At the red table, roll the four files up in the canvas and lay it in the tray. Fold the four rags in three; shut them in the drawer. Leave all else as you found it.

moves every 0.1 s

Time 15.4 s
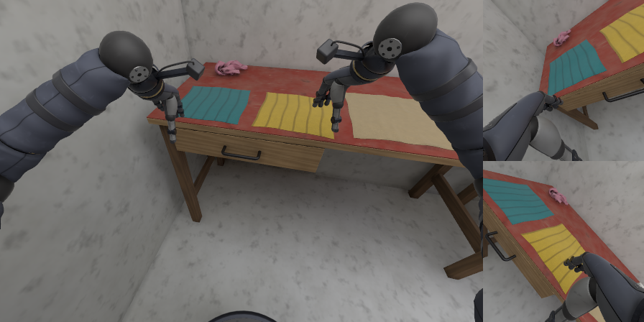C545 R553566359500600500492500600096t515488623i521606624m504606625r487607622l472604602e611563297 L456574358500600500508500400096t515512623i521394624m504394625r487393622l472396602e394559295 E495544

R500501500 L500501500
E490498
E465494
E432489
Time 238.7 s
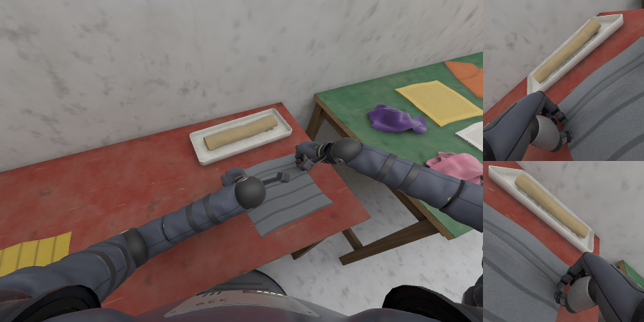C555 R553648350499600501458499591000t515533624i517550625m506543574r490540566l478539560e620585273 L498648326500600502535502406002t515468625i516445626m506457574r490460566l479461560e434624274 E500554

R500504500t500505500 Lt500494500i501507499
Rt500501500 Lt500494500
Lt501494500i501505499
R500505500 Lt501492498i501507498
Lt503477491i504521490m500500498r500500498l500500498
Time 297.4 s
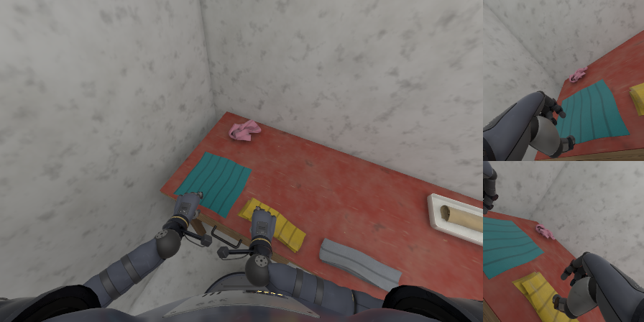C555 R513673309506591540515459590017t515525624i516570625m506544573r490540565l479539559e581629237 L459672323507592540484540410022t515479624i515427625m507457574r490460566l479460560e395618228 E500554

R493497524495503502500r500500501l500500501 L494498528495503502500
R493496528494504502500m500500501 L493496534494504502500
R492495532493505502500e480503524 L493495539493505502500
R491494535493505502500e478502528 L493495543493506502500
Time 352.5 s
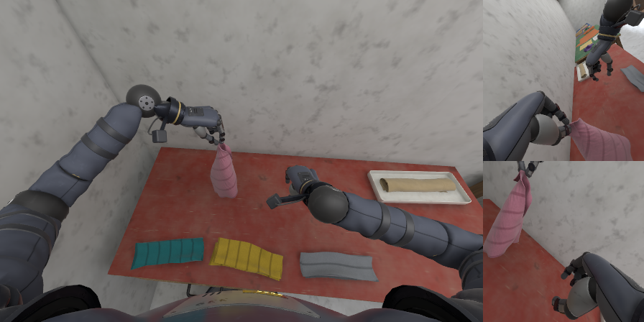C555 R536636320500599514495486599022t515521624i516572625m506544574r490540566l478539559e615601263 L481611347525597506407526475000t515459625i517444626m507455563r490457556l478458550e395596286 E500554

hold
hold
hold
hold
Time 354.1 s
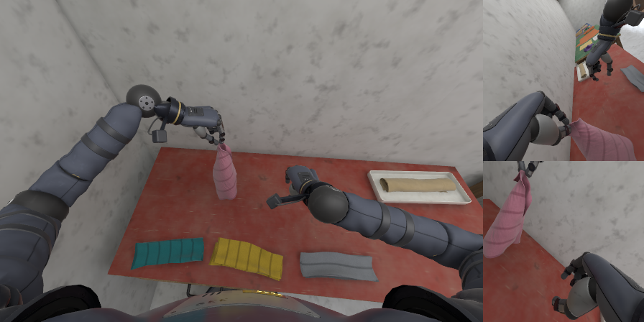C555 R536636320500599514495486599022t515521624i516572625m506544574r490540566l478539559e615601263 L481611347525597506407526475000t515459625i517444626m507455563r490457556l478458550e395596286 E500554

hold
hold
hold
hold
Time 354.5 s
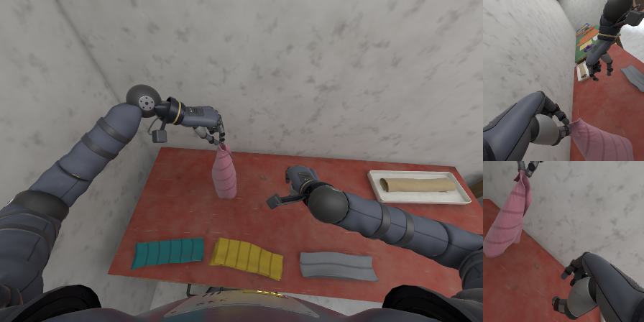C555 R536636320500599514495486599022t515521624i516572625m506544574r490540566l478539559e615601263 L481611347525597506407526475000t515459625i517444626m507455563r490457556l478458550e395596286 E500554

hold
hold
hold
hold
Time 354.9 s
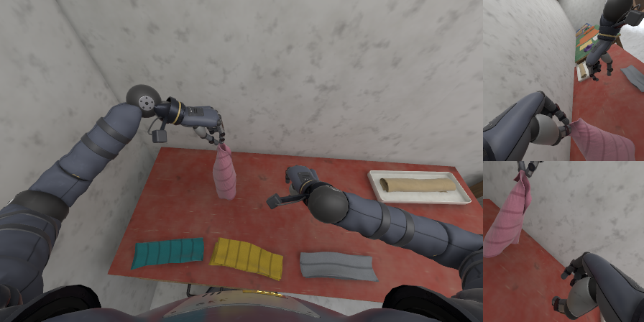C555 R536636320500599514495486599022t515521624i516572625m506544574r490540566l478539559e615601263 L481611347525597506407526475000t515459625i517444626m507455563r490457556l478458550e395596286 E500554

hold
hold
hold
hold
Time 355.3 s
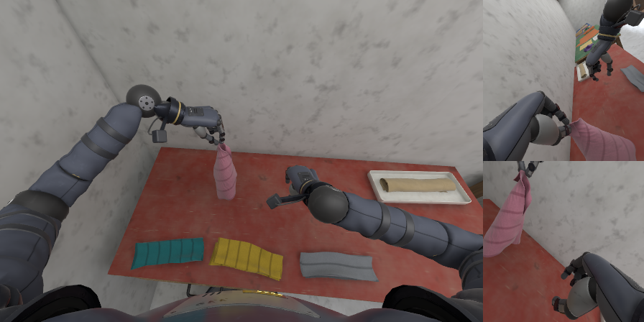C555 R536636320500599514495486599022t515521624i516572625m506544574r490540566l478539559e615601263 L481611347525597506407526475000t515459625i517444626m507455563r490457556l478458550e395596286 E500554

hold
hold
hold
hold
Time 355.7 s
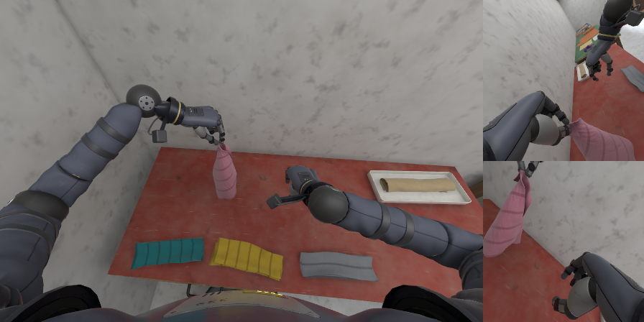C555 R536636320500599514495486599022t515521624i516572625m506544574r490540566l478539559e615601263 L481611347525597506407526475000t515459625i517444626m507455563r490457556l478458550e395596286 E500554

hold
hold
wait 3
R500502502500499500500
R499504504501497501500
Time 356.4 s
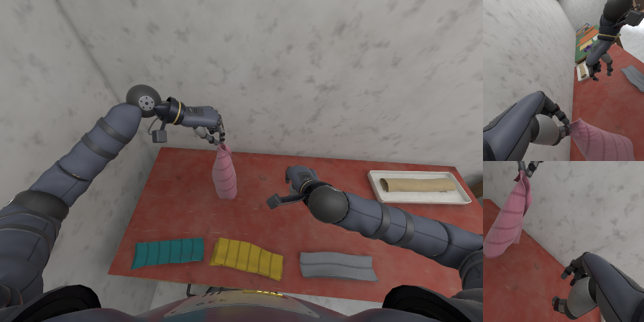C555 R536636320500599514494486599022t515521624i516572625m506544574r490540566l478539559e615601263 L481611347525597506407526475000t515459625i517444626m507455563r490457556l478458550e395596286 E500554

R498506506502494501500
R497507508503492502500
R496509512503490502500
R495511514503488503500
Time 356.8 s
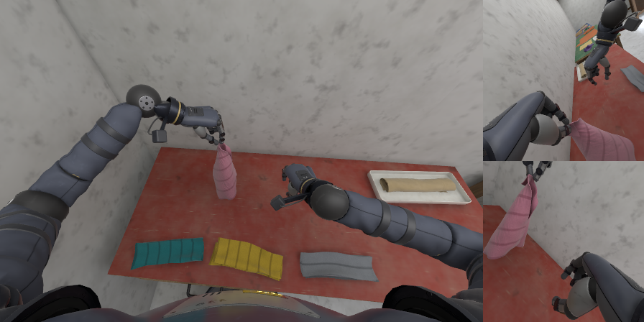C555 R535639324496598517483483597022t515521624i516572625m506544574r490540566l478539559e617599262 L481611347525597506407526475000t515459625i517444626m507455563r490457556l478458550e395596286 E500554

R495512517504487503500
R495513518505486503500
R494514518505485504500
R494514518505484504500
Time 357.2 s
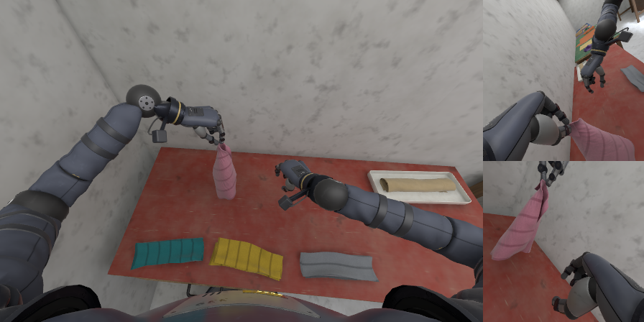C555 R532644332487597522464475590022t515521624i516572625m506544574r490540566l478539559e619596262 L481611347525597506407526475000t515459625i517444626m507455563r490457556l478458550e395596286 E500554

R494513519505485504500
R494514519505485504500
R494514519505484504500
R494513518505484504500
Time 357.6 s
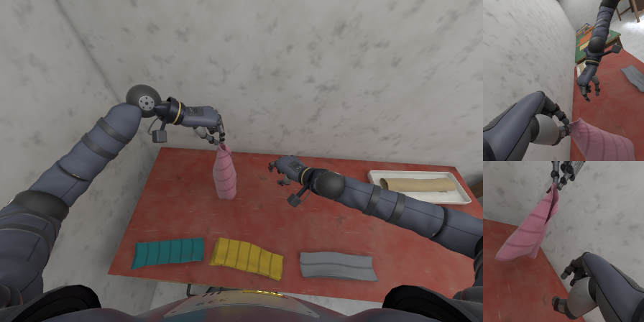C555 R529650340477594524445467577022t515521624i516572625m506544574r490540566l478539559e619594266 L481611347525597506407526475000t515459625i517444626m507455563r490457556l478458550e395596286 E500554

R494513518505485504500
R494514519505485504500
R493514519505485504500
R494513520504485503500
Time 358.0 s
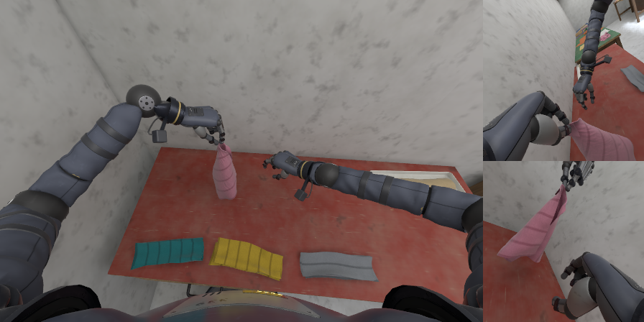C555 R526655348466591525432458560022t515521624i516572625m506544574r490540566l478539559e615587279 L481611347525597506407526475000t515459625i517444626m507455563r490457556l478458550e395596286 E500554

R495512518504486503500
R496511516504488503500
R495510512503490502500
R496507510503491502500
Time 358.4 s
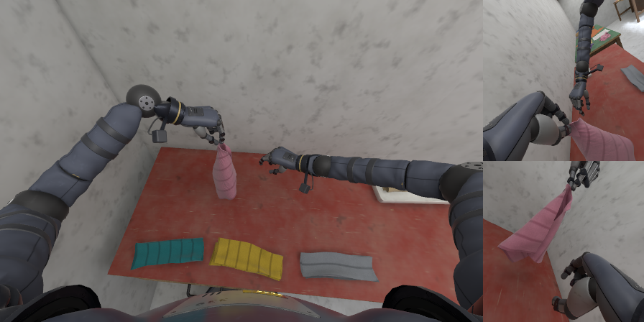C555 R524660356458588523424452543022t515521624i516572625m506544574r490540566l478539559e607581292 L481611347525597506407526475000t515459625i517444626m507455563r490457556l478458550e395596285 E500554

R498505506502494501500
R499504504501496501500
R499503502
hold
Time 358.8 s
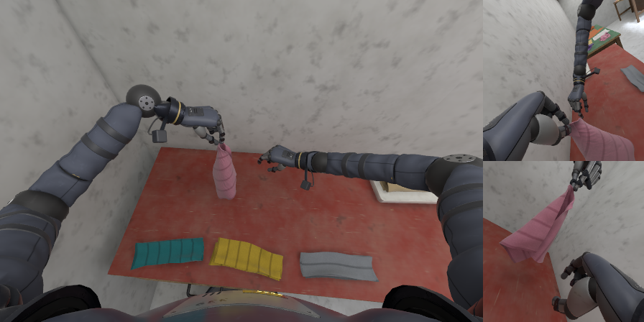C555 R523661358454586521422450537022t515521624i516572625m506544574r490540566l478539559e603581295 L481611347525597506407526475000t515459625i517444626m507455563r490457556l478458550e395596285 E500554

hold
hold
hold
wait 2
R500504500e500504500 L500504500e498501500
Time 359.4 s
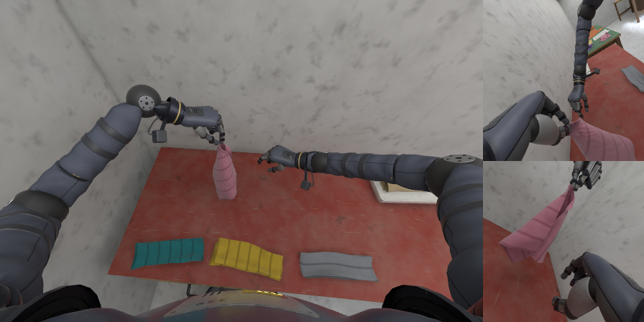C555 R523661358455587521422450537022t515521624i516572625m506544574r490540566l478539559e603581295 L481611347525597506407526475000t515459625i517444626m507455563r490457556l478458550e395596285 E500554

R500511500e500511500 L500512499e498508500
R500519500e500518500 L500519500e499517499
R500522500e500521500 L500522500e500521499
R499519500e501519500 L500519500e499520500
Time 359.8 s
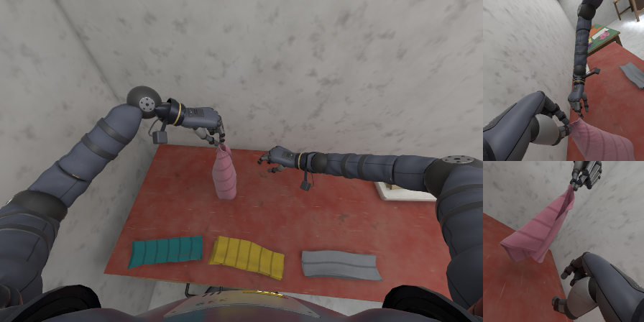C555 R523662358455587521422450537022t515521624i516572625m506544574r490540566l478539559e603581295 L481612347525597506407526475000t515459625i517444626m507455563r490457556l478458550e395595285 E500554

R499512500e501512500 L500512500e499513501
Re501504500
hold
hold
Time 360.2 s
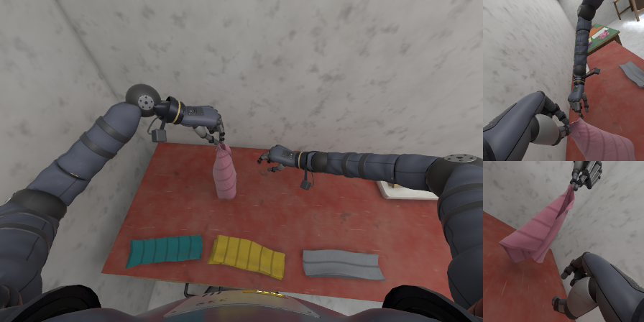C555 R523661358455587521422450537022t515521624i516572625m506544574r490540566l478539559e603581295 L481611347525597506407526475000t515459625i517444626m507455563r490457556l478458550e395595286 E500554

hold
L500502500
hold
hold
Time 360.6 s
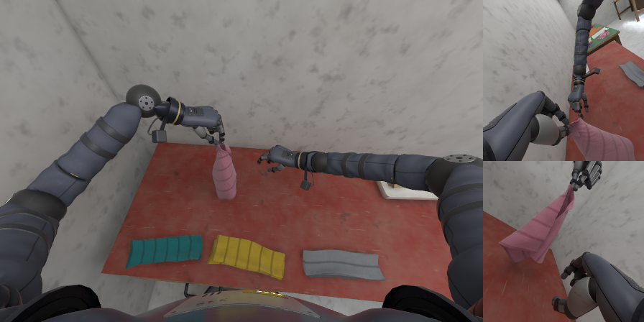C555 R523661358455587521422450537022t515521624i516572625m506544574r490540566l478539559e603581295 L481611347525597506407526475000t515459625i517444626m507455563r490457556l478458550e395595285 E500554

R503501499500500499500 L502501499
R507501498 L505501498501501500500
R513500496499501499500 L510501497
R518499493498501498500 L514501496500501501500
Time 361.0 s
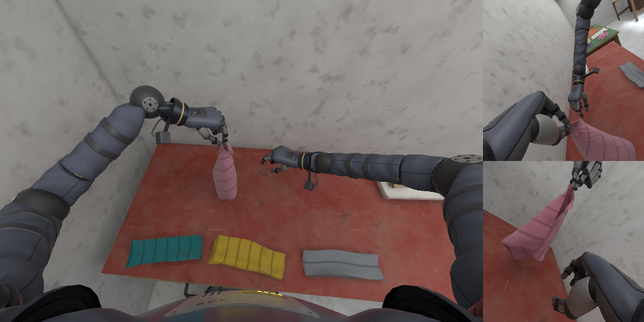C555 R527661356456588521421452538022t515521624i516572625m506544574r490540566l478539559e605580294 L484611346525597507406526476000t515459625i517444626m507455563r490457556l478458550e396596286 E500554

R522499492499501497500 L518501496
R525499492499501497500 L520500495500502501500
R527500491498502497500 L520500494500502501500
R526499491498502497500 L520501495500502501500
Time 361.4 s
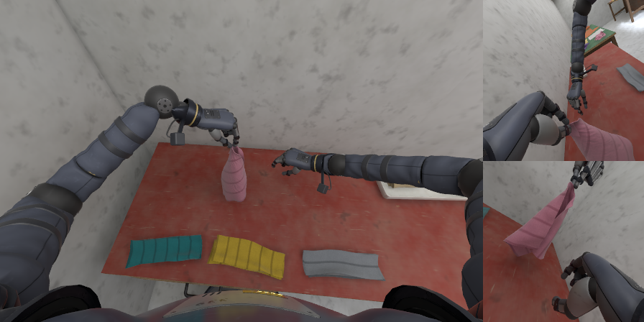C555 R538660353461590520420456541022t515521624i516572625m506544574r490540566l478539559e612575290 L492611344523597506405524478000t515459625i517444626m507455563r490457556l478458550e400596290 E500554

R526499491498501497500 L520501495500502501500
R526499491498501497500 L520501494500502501500
R526499491499502497500 L520501495500502501500
R526499491499502497500 L520501494500502501500
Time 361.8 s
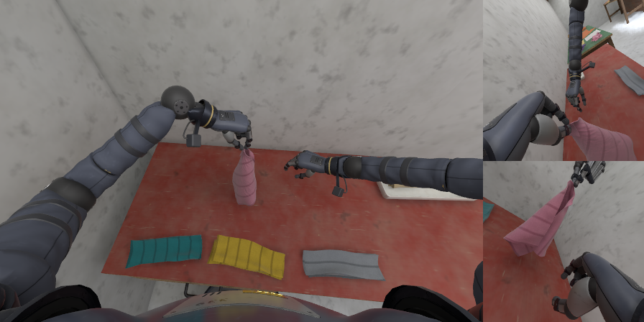C555 R550659349466592519419461544022t515521624i516572625m506544574r490540566l478539559e618571286 L501611341522597505404523482000t515459625i517444626m507455563r490457556l478458550e407597293 E500554

R526499491498501497500 L520501494500501501500
R526499491498501497500 L521501494500501501500
R525499490498501497500 L522502495
R525499489498501497500 L524502494500501500500
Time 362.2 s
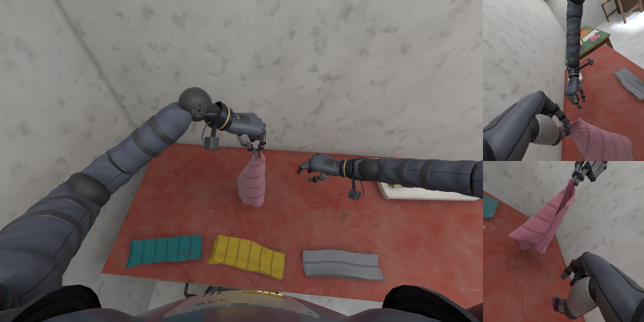C555 R561659344470594517418466546022t515521624i516572625m506544574r490540566l478539559e623566281 L511612339521598504404521483000t515459625i517444626m507455563r490457556l478458550e413598297 E500554

R525498489498501498500 L526502494500501500500
R524499489499500498500 L527502494
R522499489499500498500 L527503493
R521499489498500498500e509495485 L527503493
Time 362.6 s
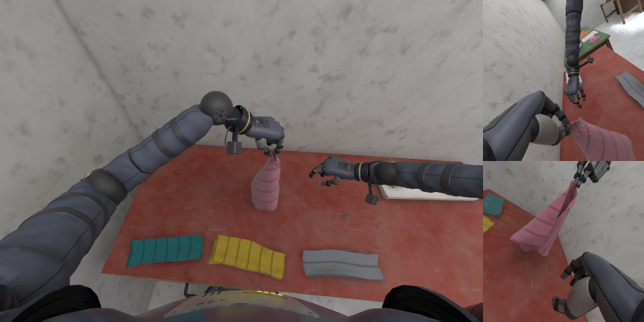C555 R571658340473595515418469548022t515521624i516572625m506544574r490540566l478539559e626562276 L523612336521598504404521484000t515459625i517444626m507455563r490457556l478458550e422599299 E500554

R522498489499500497500e509497484 L527503494500500500500
R522498488499500497500e509497483 L527503494
R521498488499499498500e508498483 L526506494
R521499488498499498500e507498485 L523510493
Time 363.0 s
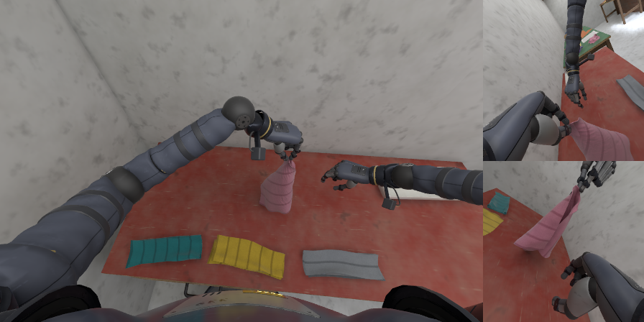C555 R581657334477596514416473548022t515521624i516572625m506544574r490540566l478539559e630561268 L534614334520598504404521484000t515459625i517444626m507455563r490457556l478458550e431599301 E500554

R516499490498499497500e505496489 L513516494
R506499492498498497500e503497493 L498522497
R498500495499498497500 L488525499
R495501496499498498500 L483524500
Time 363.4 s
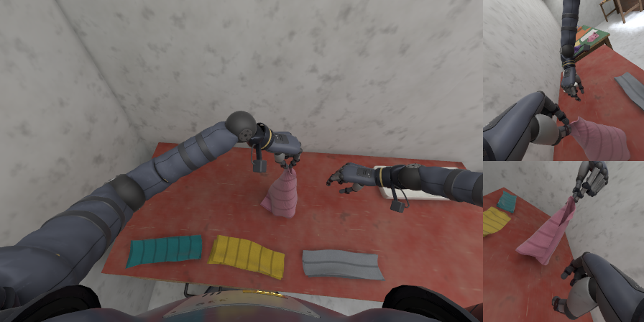C555 R584656331480597511414478546022t515521624i516572625m506544574r490540566l478539559e632560265 L534624332521598504404521484000t515459625i517444626m507455563r490457556l478458550e431603298 E500554

R493501498499497498500 L482524500
R492501499499497498500 L482523500
R491502500499498499500 L481521501
R489503500499498499500e498503504 L479520501
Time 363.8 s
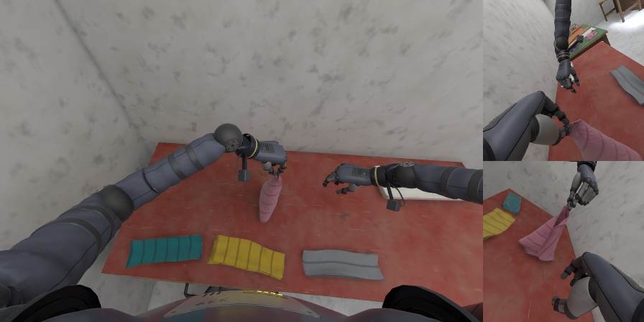C555 R580657331482598509412480543022t515521624i516572625m506544574r490540566l478539559e631559266 L525633333521598504404521484000t515459625i517444626m507455563r490457556l478458550e424607293 E500554

R488503500 L479520502
R488503501500498499500 L479520502
R488503501 L479519502
R488503501499498499500 L479519502
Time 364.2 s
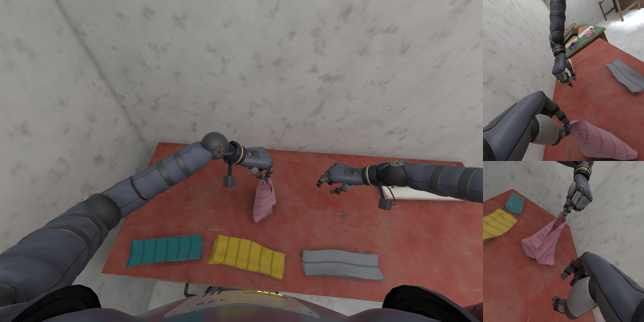C555 R575658331483598508411482541022t515521624i516572625m506544574r490540566l478539559e630560269 L516641334521598504404521484000t515459625i517444626m507455563r490457556l478458550e417608289 E500554

R488504501499498499500 L479519502
R487503501500498499500 L479520502
R486503501500498499500 L478520502
R486503501 L478519502
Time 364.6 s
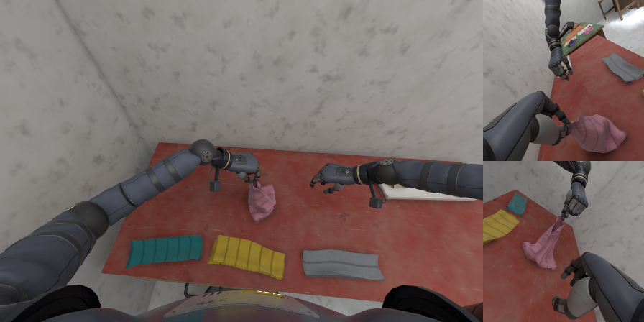C555 R570659332485599507409483538022t515521624i516572625m506544574r490540566l478539559e628560273 L507649335521598504404521484000t515459625i517444626m507455563r490457556l478458550e411609284 E500554

R485503501500498499500 L478519501
R484503501499498499500 L479519502
R483503502499498499500 L479519502
R483503502500498499500 L478519502
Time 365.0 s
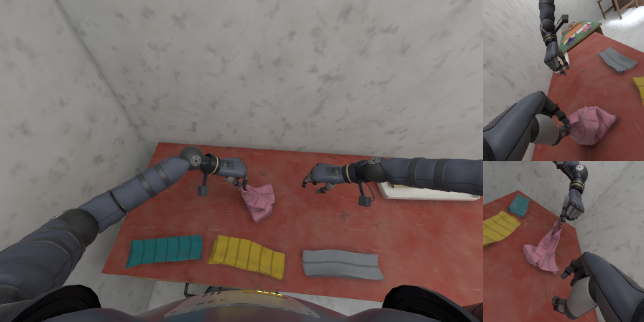C555 R562660332486599505408485536022t515521624i516572625m506544574r490540566l478539559e625560278 L497657335521598504404521484000t515459625i517444626m507455563r490457556l478458550e406610280 E500554

R483503501500498499500 L478519502
R483503501500498499500 L478519502
R483504501500498500500 L479518502
R483504502500498500500 L478518502
